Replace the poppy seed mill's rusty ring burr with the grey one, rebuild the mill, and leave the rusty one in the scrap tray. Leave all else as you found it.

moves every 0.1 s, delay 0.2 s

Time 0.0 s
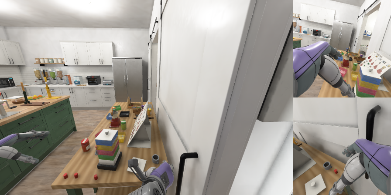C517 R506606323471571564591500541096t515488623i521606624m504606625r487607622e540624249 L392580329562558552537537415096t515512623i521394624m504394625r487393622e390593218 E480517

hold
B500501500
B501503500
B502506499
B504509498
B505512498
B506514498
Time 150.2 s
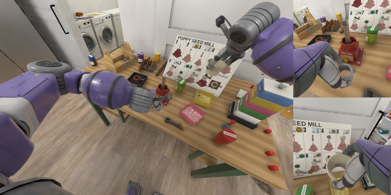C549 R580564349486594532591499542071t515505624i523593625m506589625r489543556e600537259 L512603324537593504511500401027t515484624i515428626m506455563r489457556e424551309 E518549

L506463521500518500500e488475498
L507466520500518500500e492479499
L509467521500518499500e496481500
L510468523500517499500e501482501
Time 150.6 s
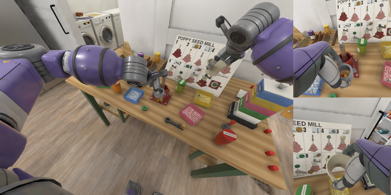C549 R580564349486594532591499542071t514505624i523592625m507589625r489543556e600537259 L515587333537593494484500401027t515484624i515428626m506455563r489457556e418539308 E518549

L512466530500517499500
L513470534500516500500
L511479534500513500500
Rt503530497m499487498 L509487531501510500500
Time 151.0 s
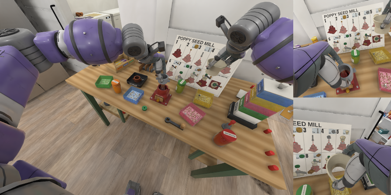C549 R580564349486594532591499541071t514505624i523592625m507589625r489543556e600537259 L519573344535592484460499408027t515484624i515428626m506455563r489457556e418531309 E518549

L506498521501506500500
L503504510500503500500
L500505503500501500500
hold
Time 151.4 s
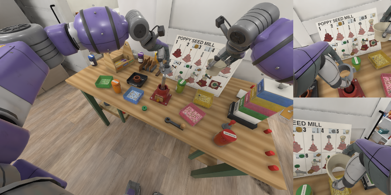C549 R580564349486594531591499541070t514505624i523593625m506589625r489543556e600537259 L523569354532593480449499414027t515484624i515428626m506455563r489457556e425530312 E518549

hold
hold
L500505499501499500500
L500513499501498500500
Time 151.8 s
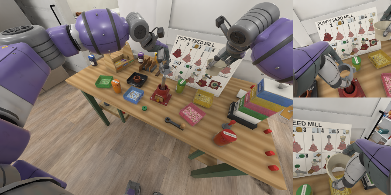C549 R580564349486594532591499542070t515505624i523593625m506589625r489543556e600537259 L523570355532593480448500414027t515484624i515428626m506455563r489457556e426531312 E518549

L500524499500498500500
L500533500e500511500
L500539500e501514500
L500540500e501517499
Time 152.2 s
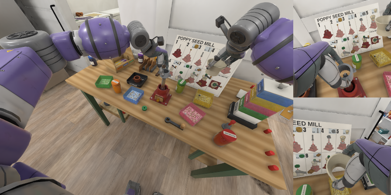C549 R580564349486594532591499542070t515505624i523593625m506589625r489543556e600537259 L523577355533593481450500413027t515484624i515428626m506455563r489457556e425533312 E518549

L500533499e502515499
L500524499e501511499
L500516500e501508500
L499513500e501506500
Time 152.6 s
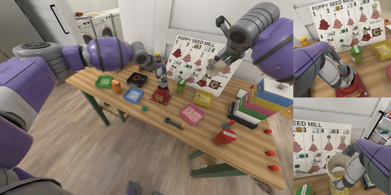C549 R580564349486594532591499541070t515505624i523593625m506589625r489543556e600537259 L523594355533593481450500413027t515484624i515428626m506455563r489457556e426540312 E518549

L499510500e501504500
L500510500
L500510500
L500508500
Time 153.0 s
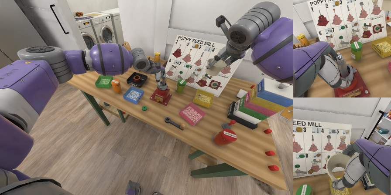C549 R580564349486594532591499542070t515505624i523593625m506589625r489543556e600537259 L523598355533593481450500413027t515484624i515428626m506455563r489457556e426542312 E518549

L500504500
hold
hold
hold
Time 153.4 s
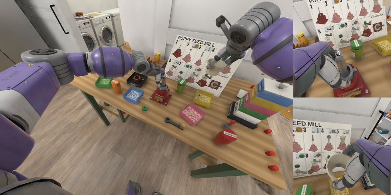C549 R580564349486594532591499542070t515505624i523593625m506589625r489543556e600537259 L523601355533593482450500413027t516484624i515428626m506455563r489457556e427544312 E518549

Lt500488498i501512497
Lt499500500i500500501
L500500500t500501500i500499500
L500499500t500501500i500498500
L500494500t500501500i500498500
L500486500t500502500i500498500
L500475500t500508500i500490500m500501504r500501504
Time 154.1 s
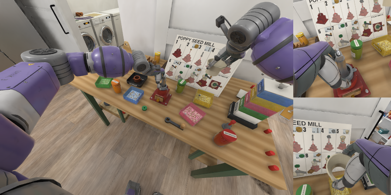C549 R580564349486594531591499542070t515505624i523593625m506589625r489543556e600537259 L523600355533593482450500413031t515486624i515426626m506455563r489457556e427543312 E518549

L500467499t500509500i500488500m500502507r500501505
L499462499500498500500t500506500m500501509r500501505
L496461499500497500500t500501500i500496499r501501505e496479500
L486463497500492500500m500499504r501501505
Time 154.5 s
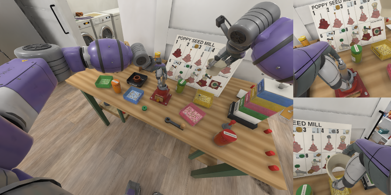C549 R580564349486594532591499542070t515505624i523593625m506589625r489543556e600537259 L523591355533593482450500413041t515493625i515417626m506457566r489458559e426540312 E518549

L475464494500487501500m500499502r500501504
L466469492500484501500m500500502r500501502
L463473491500483500500
L464478491499482500500
